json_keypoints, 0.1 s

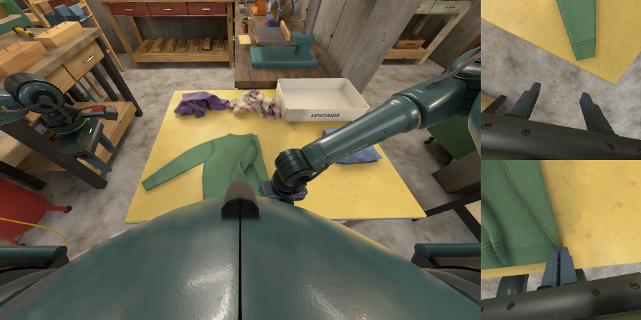R 283 -107 837, 0 0 -100, 12 -99 0, 2. L 385 386 937, 0 0 -100, -97 -24 0, 65. Base. Head 0 54. Camera 102 0 1323, 58 0 -81, 0 -100 0
{"right": {"points": [283.2, -107.5, 957.2, 281.9, -96.2, 837.2, 284.6, -118.4, 837.2]}, "left": {"points": [385.3, 386.2, 1057.2, 344.1, 375.9, 937.2, 426.3, 396.2, 937.2]}, "base": [0.0, 0.0, 0.000], "head": [-0.001, 0.948]}

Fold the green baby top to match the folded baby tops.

{"right": {"points": [283.2, -99.7, 964.1, 282.1, -94.8, 843.8, 284.3, -114.7, 844.6]}, "base": [-0.2, 0.0, 0.000], "head": [-0.001, 0.947]}
